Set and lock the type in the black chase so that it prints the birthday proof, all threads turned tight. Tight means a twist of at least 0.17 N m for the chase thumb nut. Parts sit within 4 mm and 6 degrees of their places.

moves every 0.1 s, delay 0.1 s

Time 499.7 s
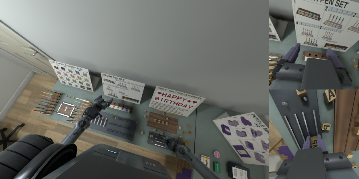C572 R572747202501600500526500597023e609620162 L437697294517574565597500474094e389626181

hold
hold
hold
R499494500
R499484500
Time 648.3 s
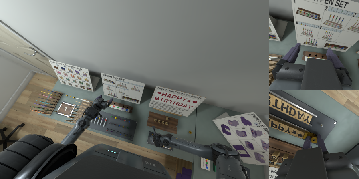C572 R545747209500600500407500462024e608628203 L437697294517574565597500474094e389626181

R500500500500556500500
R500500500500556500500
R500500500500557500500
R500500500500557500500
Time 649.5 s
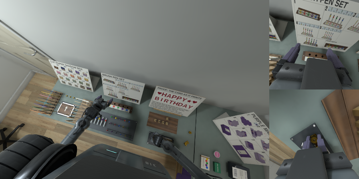C572 R545747209500600500560500580024e596633165 L437697294517574565597500474094e389626181

R500500500500556500500
R500500500500556500500
R500500500500556499500
R500500500500556499500
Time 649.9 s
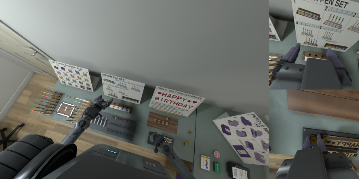C572 R545747210500600500600500507024e584634152 L437697294517574565597500474094e389626181

R500500500500556500500
R500500500500556500500
R500500500500556500500e450500487
R500500500500556499500
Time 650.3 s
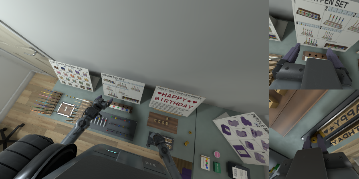C572 R545747210500600500570500428024e563634142 L437697294517574565597500474094e389626181

R500500500500556499500
R500500500500556500500e444497503
R500500499500556500500
R500500499500556500500e452496512
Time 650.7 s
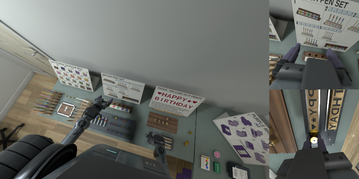C572 R547747210500600500479500402024e541634141 L439697295517574565597500474094e390627182

R500500498500555500500e475497508
R500500498500549500500e490498504
R499500498500541500510e495499502
R499500498499524500504
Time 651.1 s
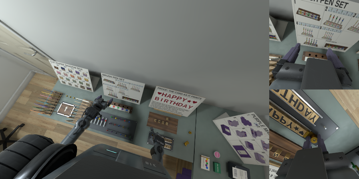C572 R545747210500600501414500449024e525633145 L437697294517574565597500474094e389626181

R499499498499505500500
R500493498500482500500e520499488
R500487499500464500500e539498480
R500489500500452500500e550500482
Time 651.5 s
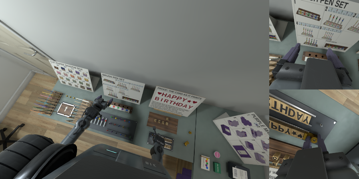C572 R545747210500600500409500459028e527632143 L437697294517574565597500474094e389627181

R499496503500445500505e555503490
R500500502500443500500e557503497
R500500500500444501500
R500500500499445501500e554501509
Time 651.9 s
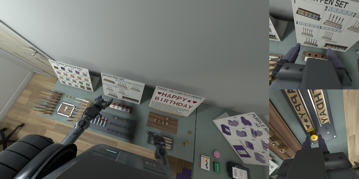C572 R545743210501600500465501406033e551633138 L437696294517574565597500474094e389626181

R500500500500445501500
R501500500500445501500
R499500500500444500500
R500500501500444500500e544499527
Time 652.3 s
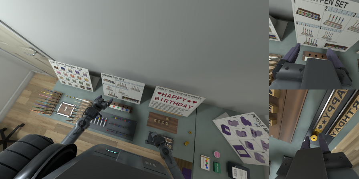C572 R545744209500600500548500412033e574633144 L437697294517574565597500474094e389626181

R501500501499445501500
R500500500499445501500
R499500500500445501500
R500500501500445500500
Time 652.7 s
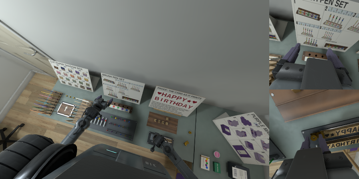C572 R545743210500600500595500469033e591632156 L437697294517574565597500474094e389626181

R500500501500445500500
R499500500499445500500
R500500500499445500500
R500500501500445501500e516496531
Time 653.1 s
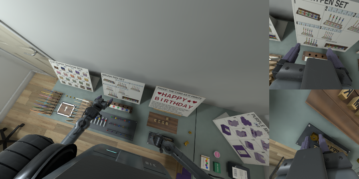C572 R545744210500600500580500560033e601631169 L437697294517574565597500474094e389626181

R500500500500444501500
R501500500500445500500
R499500500500445500500
R499500500500444500500
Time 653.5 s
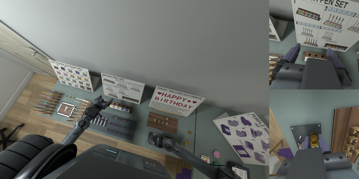C572 R545744210500600500507500600033e607629181 L437697294517574565597500474094e389626181

R500500500499444500500
R500500500499445500500
R499500501500445500500
R499500500500444500500e502496532
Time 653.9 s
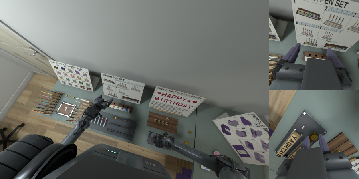C572 R545744210500600500437500578033e609628193 L437697294517574565597500474094e389626181

R500500500500444500500
R500500501500445500500
R500500500499445500500
R500500500499444500500
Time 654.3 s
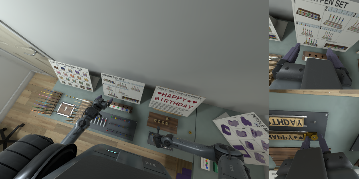C572 R547744210500600500400500493033e611626207 L439697295518574565597500474094e390627182

R500500501500445500500e495496521
R500504500500451500500e496501507
R500508499500459500500e496504500
R500508500500476500500e496504498
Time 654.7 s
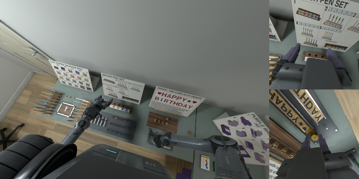C572 R545744210500600500431500428033e607625216 L437697294517574565597500474094e389627181

R500506500500492500482e497503499
hold
R500501500
hold
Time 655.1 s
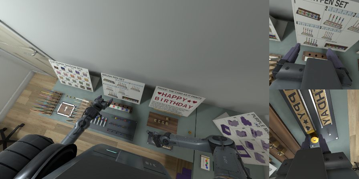C572 R545747210500600500455500410033e606626216 L437697294517574565597500474094e389626181

hold
hold
hold
hold
R500500501500518500500
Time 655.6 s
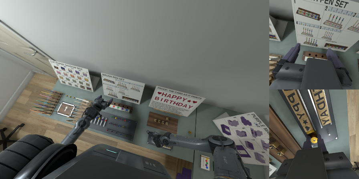C572 R545747209500600500455500411024e606626215 L437697294517574565597500474094e389626181

R500500501500538500500
R500500501500549500500
R500500501500554500500
R500500501500557500500
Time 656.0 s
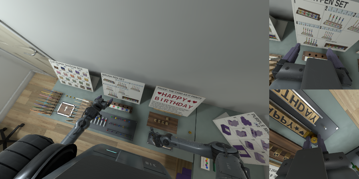C572 R545747209500600500413500450024e607627207 L437697294517574565597500474094e389626181

R500500501501557500500
R500500501501557500500
R500500501500557500500
R500500501500556500500
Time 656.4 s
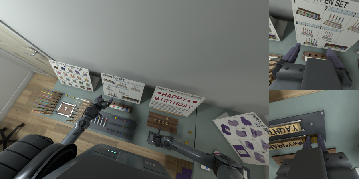C572 R545747209500600500403500525024e607629193 L437697294517574565597500474094e389626181

R501500501500556500500
R501500501500557500500
R501500501500557499500
R501500501500557499500
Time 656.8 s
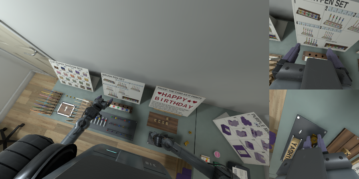C572 R545747210500600500466500594024e604631180 L437697294517574565597500474094e389626181

R501500500500557500500
R501500500500557500500
R500500500500557499500
R500500500500557499500
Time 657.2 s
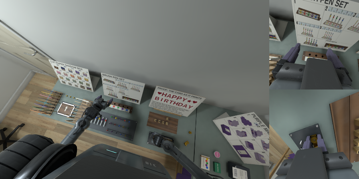C572 R545747210500600500551500586024e598632168 L437697294517574565597500474094e389626181

R500500500500556500500
R500500500501556500500
R500500500501557500500
R500500500500557500500
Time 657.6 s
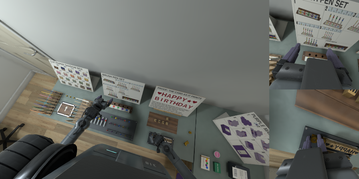C572 R545747210500600500599500517024e587634154 L437697294517574565597500474094e389626181

R500500500500557500500e460502477
R500500500500556500500
R500500500500556500500
R500500500500557500500
